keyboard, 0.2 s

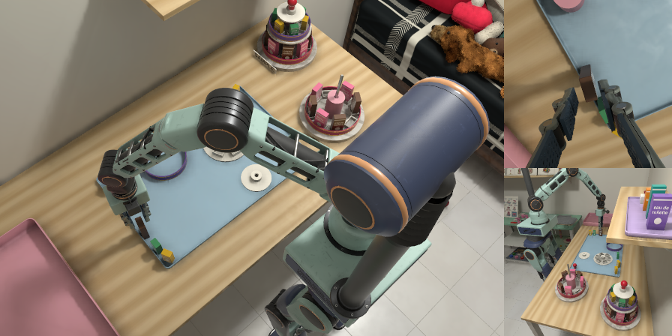R -290 1260 545, 0 100 0, 88 0 47, 32. Base. Camera 1374, 2 87 49, 100 -2 0

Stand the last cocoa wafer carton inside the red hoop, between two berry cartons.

> f17
